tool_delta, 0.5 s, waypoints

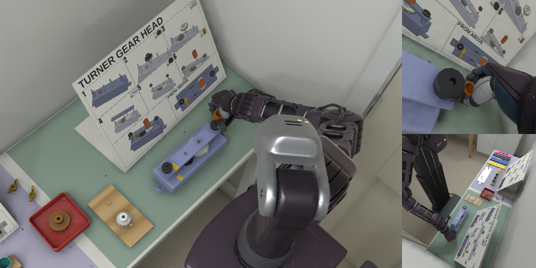R 151 1294 759, 0 100 0, -52 0 86, 25, tips 12 19 105, 20 57 106, 6 57 106, -8 34 55, -18 32 50. Base. Camera 1323, 7 88 47, 100 -8 0

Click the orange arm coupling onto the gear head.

R500500501500500500483t503526490i498486496m499488494r500500496l501500497 B500500500
